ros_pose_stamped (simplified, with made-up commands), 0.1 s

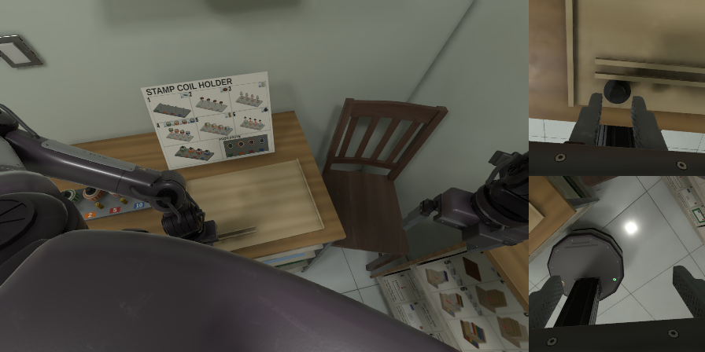R 372 -242 293, 0 0 -100, 0 -100 0, 110. L 214 260 51, 0 0 -100, 58 -82 0, 29. Base. Head 22 58. Camera 118 26 727, 49 20 -85, 38 -93 0
right_pose: {position: {x: 0.3718, y: -0.2420, z: 0.2931}, orientation: {x: 1.000, y: 0.000, z: -0.001, w: 0.000}}
right_gripper: {position: 0.1100}
left_pose: {position: {x: 0.2144, y: 0.2605, z: 0.0514}, orientation: {x: -0.953, y: -0.303, z: -0.001, w: 0.000}}
left_gripper: {position: 0.0289}
base: {forward: 0.0000, left: 0.0000, turn_left: 0.000}
head: {pan: 0.385, tilt: 1.012}

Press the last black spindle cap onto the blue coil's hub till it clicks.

right_pose: {position: {x: 0.3717, y: -0.2419, z: 0.2930}, orientation: {x: 1.000, y: -0.001, z: -0.001, w: 0.000}}
left_pose: {position: {x: 0.2144, y: 0.2603, z: 0.0319}, orientation: {x: -0.953, y: -0.303, z: -0.001, w: 0.000}}
